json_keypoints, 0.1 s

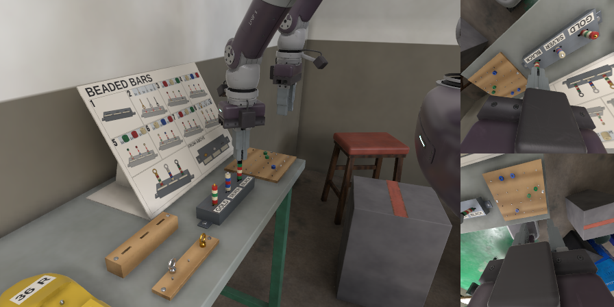R 453 -276 160, 0 0 -100, -1 -100 0, 40. L 488 -63 98, 1 0 -100, 71 71 1, 3. Base. Camera 206 540 389, 42 -82 -40, -89 -46 1
{"right": {"points": [452.7, -275.6, 280.4, 453.2, -245.6, 160.4, 452.8, -305.6, 160.4]}, "left": {"points": [486.9, -62.9, 218.2, 496.3, -54.7, 98.3, 479.8, -71.1, 98.1]}, "base": [0.0, 0.0, 0.000]}

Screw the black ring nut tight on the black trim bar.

{"right": {"points": [452.8, -275.6, 280.3, 453.3, -245.7, 160.3, 452.9, -305.6, 160.3]}, "left": {"points": [487.9, -62.9, 218.2, 496.8, -56.5, 98.3, 481.0, -69.3, 98.2]}}
